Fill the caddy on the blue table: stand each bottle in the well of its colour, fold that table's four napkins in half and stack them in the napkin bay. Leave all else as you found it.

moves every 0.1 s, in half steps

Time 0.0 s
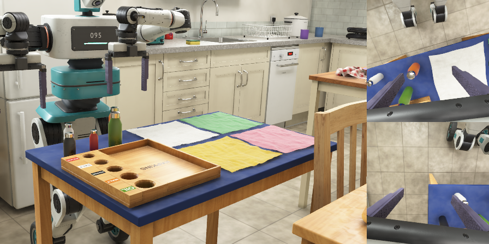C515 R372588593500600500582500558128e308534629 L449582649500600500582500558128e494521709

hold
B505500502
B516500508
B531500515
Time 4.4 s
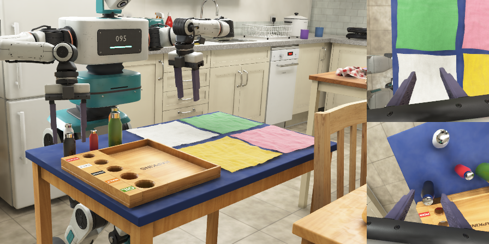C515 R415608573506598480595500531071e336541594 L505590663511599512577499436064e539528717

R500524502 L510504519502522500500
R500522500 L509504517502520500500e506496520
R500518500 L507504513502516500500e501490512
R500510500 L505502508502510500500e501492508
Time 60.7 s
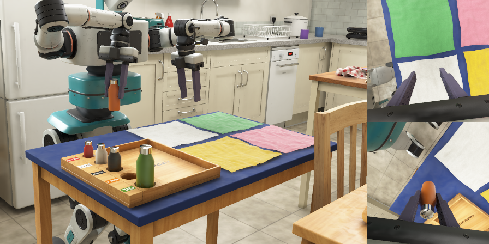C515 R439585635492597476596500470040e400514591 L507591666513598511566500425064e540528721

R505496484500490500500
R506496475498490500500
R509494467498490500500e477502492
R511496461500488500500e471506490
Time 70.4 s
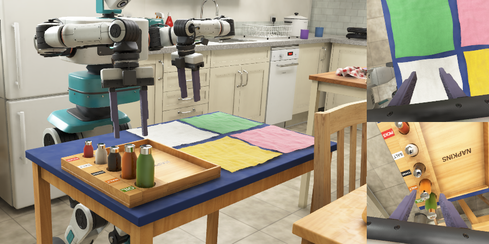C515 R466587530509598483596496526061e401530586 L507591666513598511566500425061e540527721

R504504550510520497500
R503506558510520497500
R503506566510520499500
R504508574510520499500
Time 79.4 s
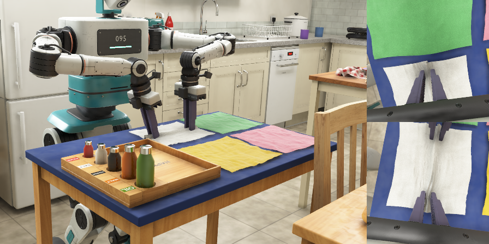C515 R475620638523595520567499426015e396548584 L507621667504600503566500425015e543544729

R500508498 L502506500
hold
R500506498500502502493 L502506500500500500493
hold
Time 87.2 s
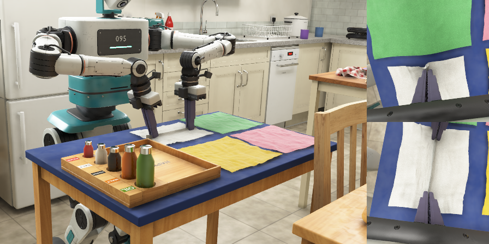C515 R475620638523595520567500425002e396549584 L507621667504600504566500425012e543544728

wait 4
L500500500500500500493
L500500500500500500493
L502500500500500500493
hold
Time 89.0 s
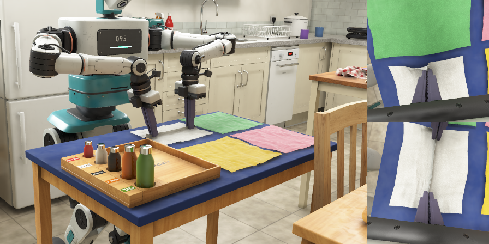C515 R475618638523595520567500425002e396548584 L507619667504600504566500425002e543543729

R500472500 L500474500
R500470500 L500468500
R500466500 L500466500
R500464500 L500466500
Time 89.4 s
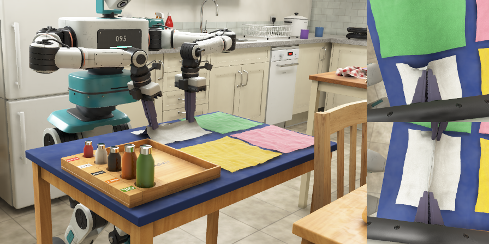C515 R475611638523595520567500425002e396545584 L507612667504600504566500425002e543540729

R500464500 L500464500
R500462500 L500462500
R500462500 L500460500
R500460500 L500460498
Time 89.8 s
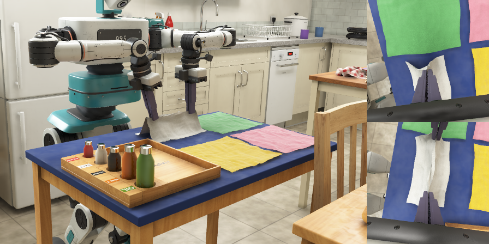C515 R475603638523595520566500425002e396541584 L507603667504600503566500425002e543537729

R500460500 L500462500
R500462500 L500460500
R502462500 L500462500e498478500
R500462500 L500462498e498476500
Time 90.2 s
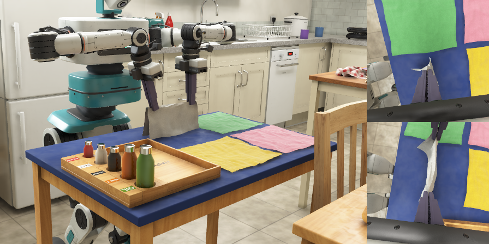C515 R475594638523595520567500425002e396537584 L507595667504600504566500425002e542533729

R500462500 L500464500e498482500
R500466500 L500464500e498484500
R500468500 L500466500e498482502
R500468500 L500468500
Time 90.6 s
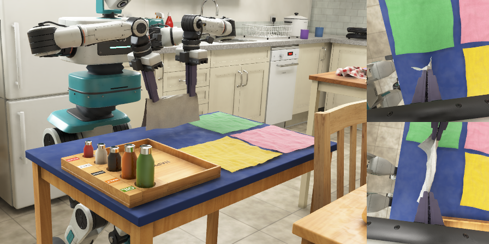C515 R475586638523595520567500425002e396533585 L507587667504600503566500425002e542528729

R500470500 L500472500
R502474500 L500476500
R500480500 L500480500
R500488500 L500488500
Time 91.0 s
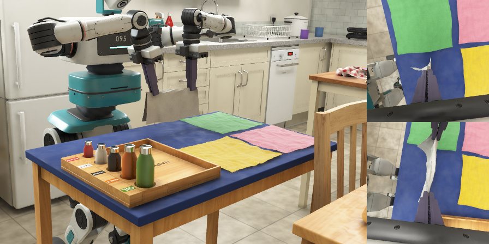C515 R475581638523595520567500425002e396530585 L507582667504600504566500425002e541526729

hold
hold
hold
hold
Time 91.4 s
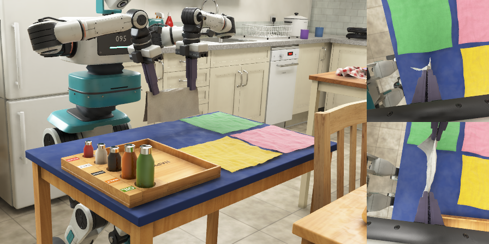C515 R475581638523595520567500425002e396530585 L507581667504600504566500425002e541526729

hold
hold
hold
hold
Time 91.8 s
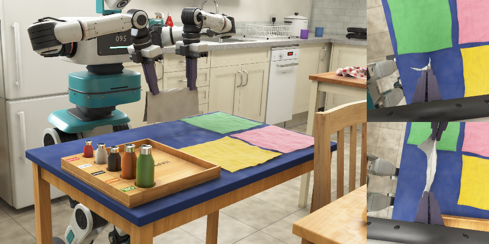C515 R475581638523595520567500425002e396530585 L507582667504600504566500425002e541526729

hold
hold
hold
hold
hold
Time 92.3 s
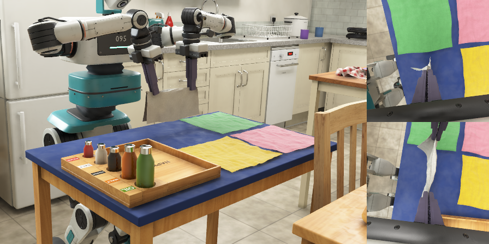C515 R475581638523595520567500425002e396530585 L507582667504600504566500425002e541526729

R509504507500506500500 L514502499500504500500
R519506514500512500500 L530504500500510500500
R526506518500514500500e523488508 L540506501498514500500
R528506520500518500500 L544508498498518500500
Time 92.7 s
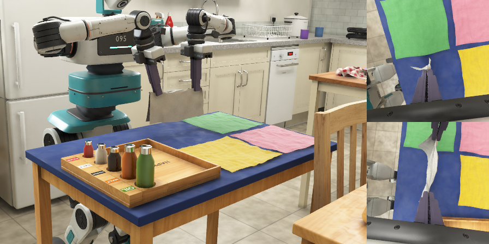C515 R478582640524595519561500421002e400529586 L513582667504600503561500421002e542527732

R530508522500520498500 L548508498500520500500
R534510523500520498500 L552510498500520498500
R536510527500522500500 L554510498500522498500
R538510529500524500500 L556510497500524500500
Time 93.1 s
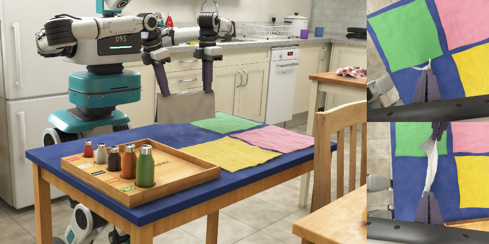C515 R486584646527595515548500412002e408527590 L524584666504600502548500412002e543530735

R540510529500524498500 L556510497500524500500
R543510531500526498500 L558510495500524498500
R545510530500526500500 L558510495500526498500
R547510532500526500500 L558512495500526498500e501502508
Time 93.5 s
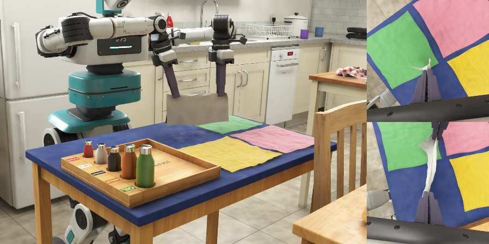C515 R494586651529595510532500405002e419525596 L535586665505600502533500406002e543532737

R547510532500526498500 L556510495498526498500
R545510532500524498500 L554508494498526498500
R547510530500524500500 L552510494500524500500
R547510530500524500500 L550510494500524500500
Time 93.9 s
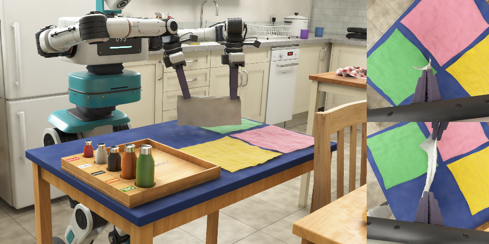C515 R505588659530595503511500401002e431524605 L549589664505600501512500401002e543533738

R544508528500522498500 L548510494500524498500
R542508529500522498500 L544510494500522498500
R540508527502520498500 L538508495500520500500
R536508523500518498500 L536508497500518500500
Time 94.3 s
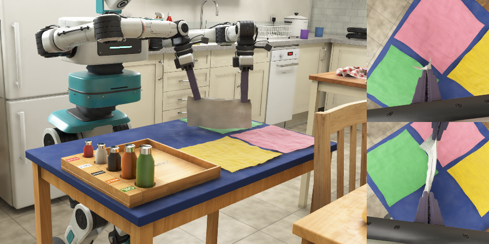C515 R515590665531595498494500400002e439524615 L558591663505600500495500400002e543535736

R534506519500516500500 L532506497500516498500
R530504518500514500500 L528506498500514498500
R515504511
R504502504500502498500 L504500500
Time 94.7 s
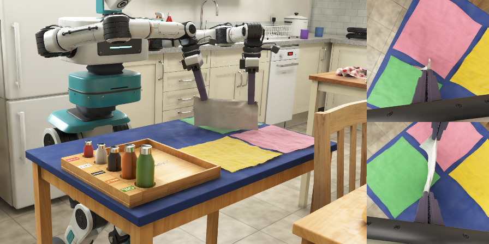C515 R521592669530595495485500401002e444525622 L564592662505600499486500401002e543535735

hold
L500500500500502500500
hold
hold
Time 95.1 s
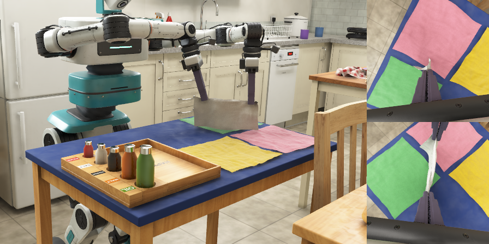C515 R521592669531595495485500401002e444525622 L564592662505600499485500401002e543535735

hold
hold
hold
hold
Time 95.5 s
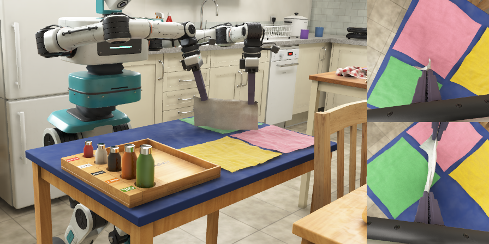C515 R521592669531595495485500401002e444525622 L564592662505600499485500401002e543535735

hold
hold
hold
hold
hold
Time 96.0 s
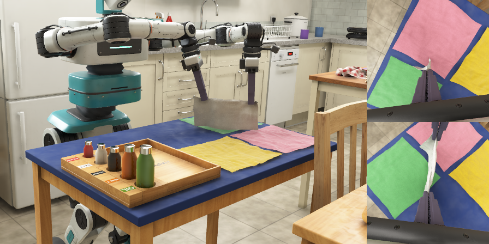C515 R521592669531595495485500401002e444525622 L564592662505600499485500401002e543535735

B502500493
B505500477
R500500496 L500500496 B509500461
B511499453
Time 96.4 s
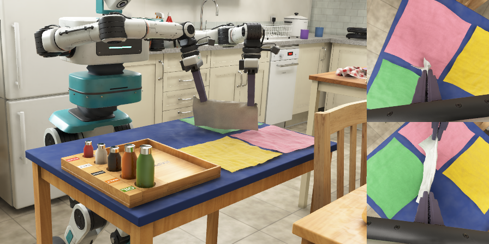C515 R520592663531595494480500402002e440525619 L563592655505600499480500402002e546535725

B510499456
B507500470
L500500502498500500500 B503500488
R500500504 L502500504
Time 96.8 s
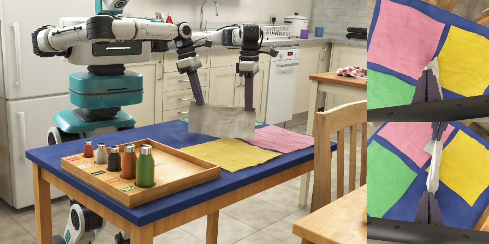C515 R516592648530595491469500405002e433525614 L558592634505600499469500405002e549535710

B500500500
R500500500 B500500496
B501500494
B502500493
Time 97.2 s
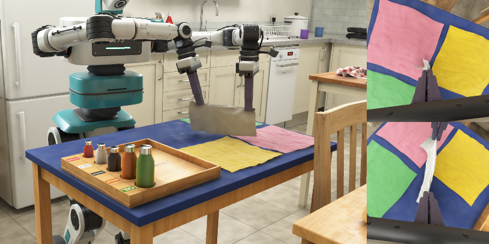C515 R516592647530595490469500405002e432525614 L557592634505600498469500405002e549535709

B502500492
B502500490
B503500489
B503500488
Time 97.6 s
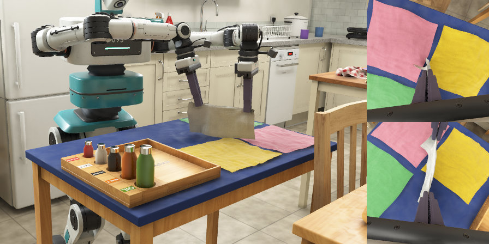C515 R515592644530595489466500406002e430525613 L556592629505600498466500406002e550535705

B503500487
B503500486
B503500485
B504500484
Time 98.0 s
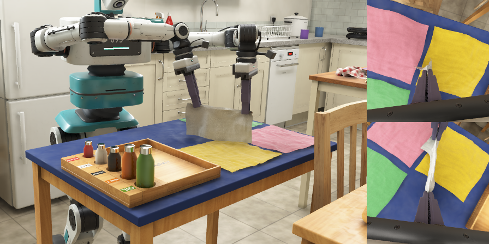C515 R513592639529595488462500408002e427525611 L553592622505600498462500408002e550535698

B504500484
B504500484
B504500483
B504500482
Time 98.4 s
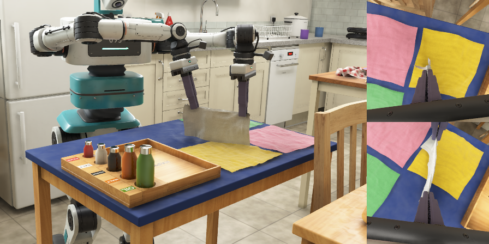C515 R510592632528595487457500410002e423525609 L549592613505600498457500410002e551535689

B504500482
B504500483
B504500483
B504500483
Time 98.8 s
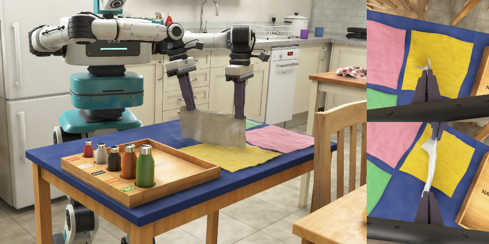C515 R507592627528595485453500412002e419525607 L546592606504600497453500412002e551535681

B504500484
B503500484
B503500485
B503500486
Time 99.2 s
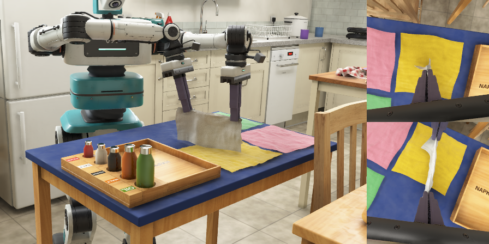C515 R504592620527595484448500414002e415525606 L541592597504600497448500415002e550535673

B503500487
B503500487
B503500488
B503500490
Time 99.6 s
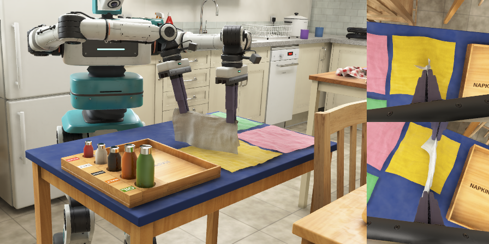C515 R501592616526595483445500417002e412525605 L537592591504600497445500417002e549535667

B502500492
B501500493
B501500494
B501500495
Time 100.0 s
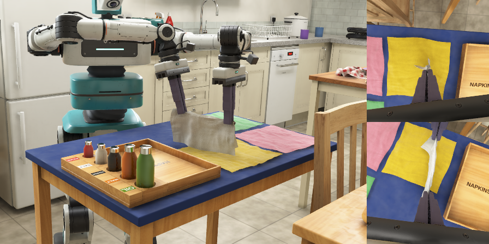C515 R499592613526595482443500418002e410525605 L535592588504600497443500418002e549535663

hold
B501500499
hold
hold
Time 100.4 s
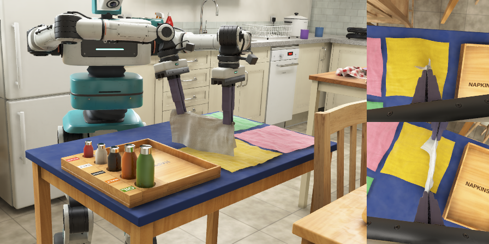C515 R499592612526595482443500418002e409525605 L535592587504600497442500418002e549535662

hold
hold
hold
hold
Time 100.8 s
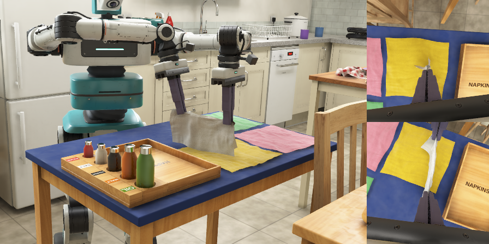C515 R499592612526595482443500418002e409525605 L535592587504600497442500418002e549535662

hold
hold
hold
hold
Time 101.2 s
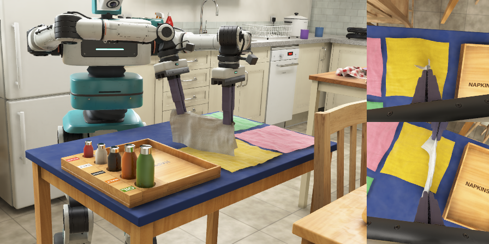C515 R499592612526595482443500418002e409525605 L535592587504600497442500418002e549535662

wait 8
L500500498
R498500496498504498500 L493500493498504496500
R493500493498508496500 L487500485496508494500
R491498489498508496500 L484500481495508492500
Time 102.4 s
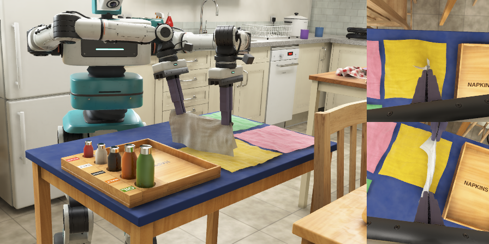C515 R498592611527594480440500420002e408525604 L533592585507600495440500420002e548535661

R491498489496508494500 L482500477495508492500
R489500487496508494500 L482500475493508493500
R487500487496508496500 L480498476493510493500
R487500485496510496500 L480500476493510493500
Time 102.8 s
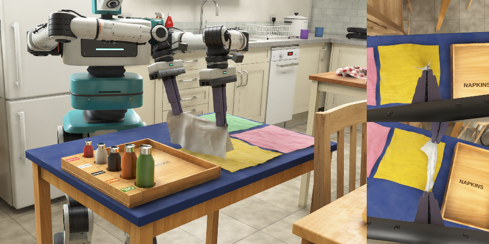C515 R496592609529593476436500423002e405523602 L529592581511599490435500424002e546535658

R487500483496510494500 L480500474493508493500
R487502483496508494500 L476502472493508493500
R485502483498508496500 L476502472493508493500
R482502481498508496500 L476502474494508495500
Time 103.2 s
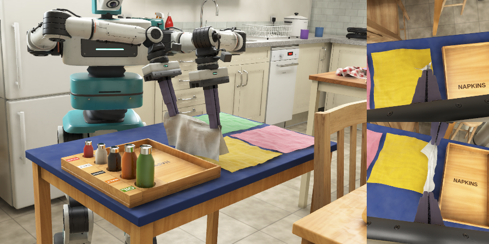C515 R493592605531591471430500429002e402523601 L524592574517597484430500428002e543535653

R480502480496506498500 L476502472494508495500
R478502478496506498500 L474502472494506495500
R478504478498506498500 L474504472496504496500
R476506476 L474504474
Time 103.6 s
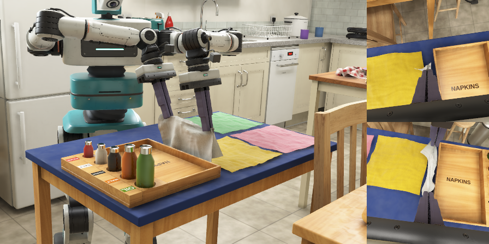C515 R488593600531589467427500431002e397522598 L518593568519596480427500431002e539535649

R474506476 L474506474
R472508474 L474508472e474494476
R472514474 L474512472498502498500e474498476
R472518474 L472516472
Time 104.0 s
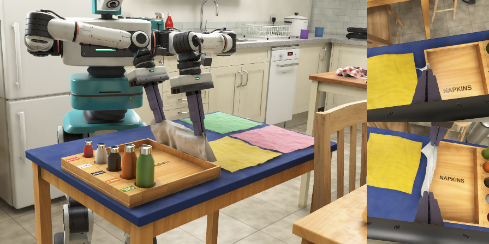C515 R483594595531589467427500432002e390524596 L512595563519596480427500432002e533535643

R472520474 L472522474
R472520472 L472522472
R472520474 L472520472
R472522474 L474520474
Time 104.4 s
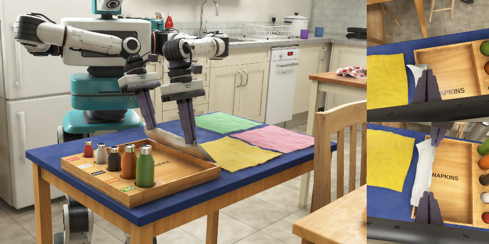C515 R476600588531589467427500431002e383526593 L505600556519596480427500432002e526537638

R472520474 L474520476
R474520476 L474520476
R474520478 L476520476
R476522478 L476522476
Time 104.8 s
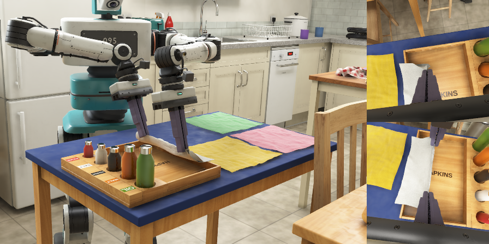C515 R470604583531589467427500432002e377529591 L500605551519596480427500432002e519540633

R476520478e476504496 L476522476
R476520478 L476520478
R478520480 L478520478
R478520480 L480520480
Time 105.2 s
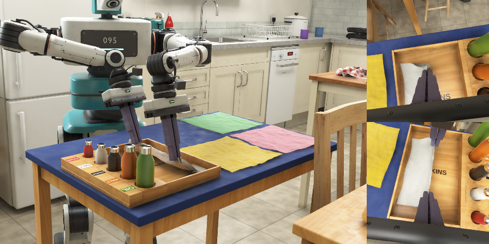C515 R465608579531589467427500432002e372531591 L495609547519596480427500432002e511542630

R478518482 L480518480
R481518484 L482518481
R483518483 L483518483
R483518483 L485518483
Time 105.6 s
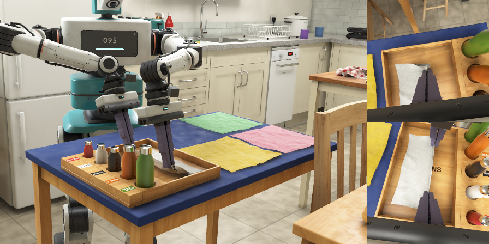C515 R461613574531589467427500432002e368533590 L490613542519596480427500432002e504545627

R485516485 L485516485
R487516489 L487514487
R487514489 L489514489
hold
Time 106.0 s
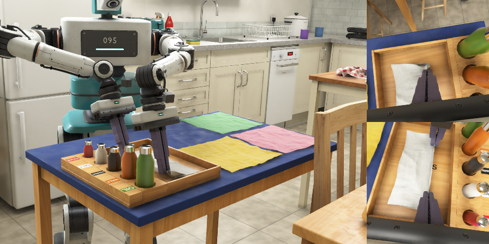C515 R458616572531589467427500432002e365535590 L488616540519596480427500432003e497547626

hold
hold
hold
R498500498500500500529 L498502496500500502528
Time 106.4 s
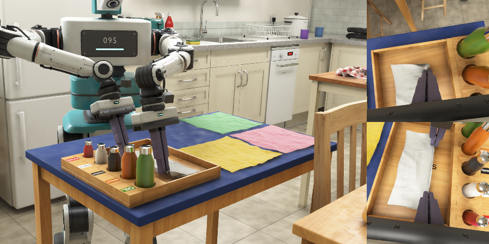C515 R458616572531589467427500432002e365535590 L488616540519596480427500432003e496547626

R494500495 L493502493
R491500493 L491500493
R494500495 L492500495
R498500496 L498500496
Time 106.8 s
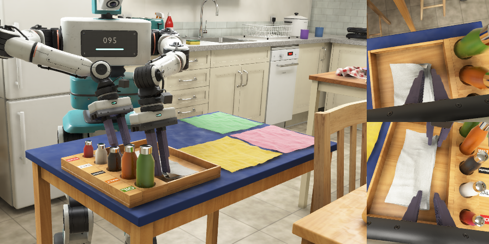C515 R456616570531589467427500431031e363536590 L486616539518596480427500432029e493547625

hold
hold
L500500500
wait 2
R500486500 L500486500500498498500
R502470502 L500472500
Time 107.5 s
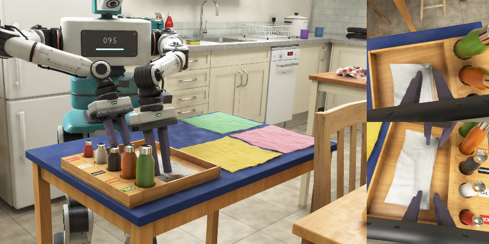C515 R456615570531589467427500432031e363535590 L486616538519596480427500431031e492546625

R502460502 L500460502
R500456502e498470504 L504456504
R502454502 L502454502
R502454502 L500456502
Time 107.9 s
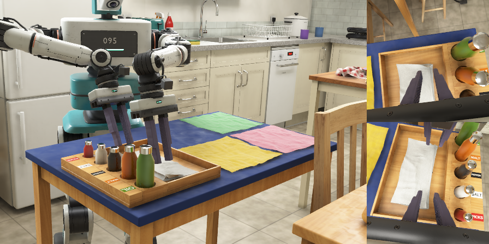C515 R457605571531589467427500432031e363529591 L487606539519596480427500431031e494542625

R502460502 L502460502
R502468502 L502468502
R502482500 L502480500
hold
